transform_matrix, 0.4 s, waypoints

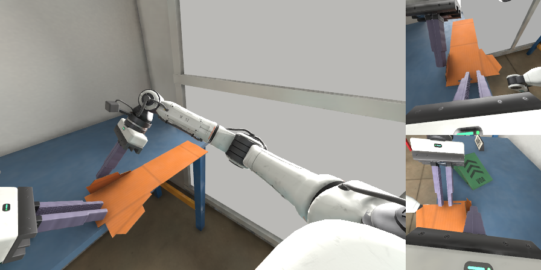R 562 -17 864, 1 71 -71, 100 -2 0, 0. L 468 15 838, 12 -72 -69, -99 -15 -1, 20. Base. Camera 139 -56 1187, 67 -53 -52, -62 -78 0
right matrix: 0.015 1.000 0.011 0.562 0.705 -0.018 0.709 -0.017 0.709 -0.003 -0.705 0.864; gripper: 0.000
left matrix: 0.103 -0.988 0.116 0.468 -0.681 -0.154 -0.716 0.015 0.725 -0.005 -0.689 0.838; gripper: 0.020
base: 0.000 0.000 0.000

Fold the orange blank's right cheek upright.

right matrix: 0.015 1.000 0.013 0.581 0.706 -0.020 0.708 -0.017 0.709 -0.002 -0.706 0.881
left matrix: 0.112 -0.987 0.114 0.496 -0.698 -0.160 -0.698 0.023 0.707 -0.002 -0.707 0.853
